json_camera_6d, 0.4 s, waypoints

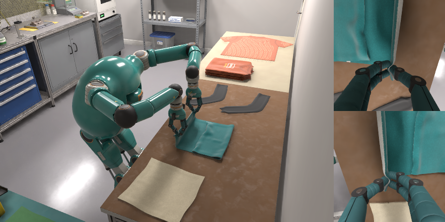R 60 110 1389, 9 86 50, 90 14 -42, 0, tips 0 -9 146, 12 4 146, -12 4 146. L 160 -7 1571, 10 86 50, -91 -12 39, 0, tips 0 8 146, 12 -6 147, -12 -5 147. Base. Camera 1738, -3 -85 -53
{"right": {"position": [0.060, 0.110, 1.389], "rotation": [0.430, -0.485, 0.761, 0.898, 0.142, -0.417], "gripper": 0.000, "thumb": [0.000, -0.009, 0.146], "index": [0.012, 0.004, 0.146], "middle": [-0.012, 0.004, 0.146]}, "left": {"position": [0.160, -0.007, 1.571], "rotation": [-0.400, 0.496, -0.770, -0.911, -0.123, 0.394], "gripper": 0.000, "thumb": [0.000, 0.008, 0.146], "index": [0.012, -0.006, 0.147], "middle": [-0.012, -0.005, 0.147]}, "base": [0.000, 0.000, 0.000]}

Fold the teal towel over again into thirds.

{"right": {"position": [0.129, 0.095, 1.341], "rotation": [0.431, -0.486, 0.760, 0.893, 0.110, -0.437], "gripper": 0.000, "thumb": [0.000, 0.013, 0.133], "index": [0.012, -0.012, 0.137], "middle": [-0.012, -0.012, 0.138]}, "left": {"position": [0.226, -0.020, 1.524], "rotation": [-0.416, 0.496, -0.762, -0.898, -0.096, 0.429], "gripper": 0.000, "thumb": [0.000, -0.016, 0.133], "index": [0.012, 0.012, 0.137], "middle": [-0.012, 0.013, 0.138]}, "base": [0.000, 0.000, 0.000]}
